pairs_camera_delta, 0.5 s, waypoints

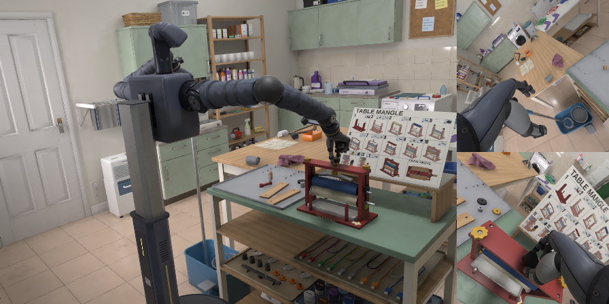R 436 28 1507, 8 96 26, 66 -24 71, 18, tips 15 23 124, 14 69 125, 7 44 67, -10 40 59, -21 40 54. L -225 -344 2065, 8 96 27, -74 24 -63, 75, tips 15 -2 125, 24 -92 125, 6 -92 126, -10 -40 66, -21 -40 59. Base. Camera 701, -8 -96 -26

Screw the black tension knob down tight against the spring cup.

R: position x=-1 y=-1 z=-1 rotation rx=+2.3 ry=+29.5 rz=+7.8 grip=-15 thumb thumb_x=+2 thumb_y=+17 thumb_z=-4 index index_x=+3 index_y=-20 index_z=-6 middle middle_x=+0 middle_y=+1 middle_z=-4 ring ring_x=-1 ring_y=+2 ring_z=-2 little little_x=+0 little_y=+1 little_z=-2 | L: position x=-1 y=+0 z=+0 rotation rx=+0.0 ry=+0.0 rz=-0.1 grip=+1 thumb thumb_x=+0 thumb_y=+0 thumb_z=+0 index index_x=+0 index_y=+0 index_z=+0 middle middle_x=+0 middle_y=+0 middle_z=+0 ring ring_x=+0 ring_y=+0 ring_z=+0 little little_x=+0 little_y=+0 little_z=-1 | base forward=+0 left=+0 turn_left=+0.0
